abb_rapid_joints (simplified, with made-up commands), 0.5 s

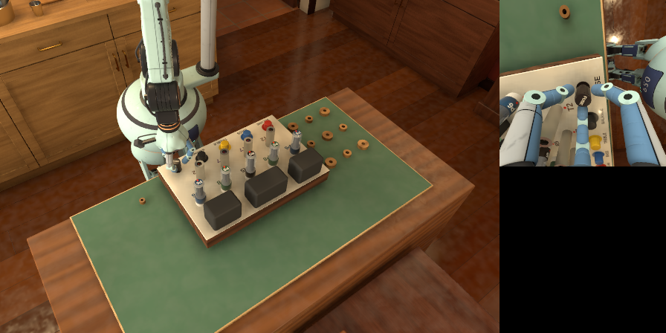R joints 22 0 135 5 37 -165, 279 -117 107, 1 0 -100, -76 65 0, 32, tips 0 -24 147, 21 12 147, -21 12 146. Torso joints 269. Base. Camera 1017 -381 999, -52 38 -77, 56 83 3
MoveAbsJ [22.2,-0.2,135.1,5.2,37.2,-165.2], v10, fine, tool0;
g_MoveTo 31.6;
Set_thumb [0.0,-23.6,147.0];
Set_index [20.7,11.6,146.7];
Set_middle [-21.1,11.8,146.2];
Set_torso [268.7];
Set_base [0.0,0.0,0.0];

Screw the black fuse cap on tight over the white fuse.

MoveAbsJ [22.2,-0.1,135.1,5.2,37.2,-166.1], v10, fine, tool0;
g_MoveTo 19.8;
Set_thumb [0.0,-16.3,147.0];
Set_index [15.0,8.4,146.8];
Set_middle [-17.1,9.8,147.2];
Set_base [0.1,0.0,0.0];
